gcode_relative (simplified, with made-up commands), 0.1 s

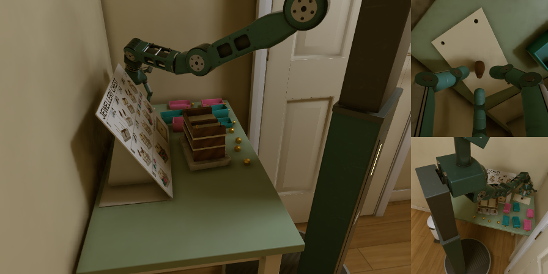R 690 116 862, 0 0 -100, -92 39 0, 36, tips 0 -26 153, 23 13 152, -23 13 152. Base. Camera -240 800 1331, 56 -67 -49, -77 -64 -1

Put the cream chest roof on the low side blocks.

G91 G1 X-0.1 Y0.2 Z-1.8 A0.0 B0.0 C0.0 S35.9
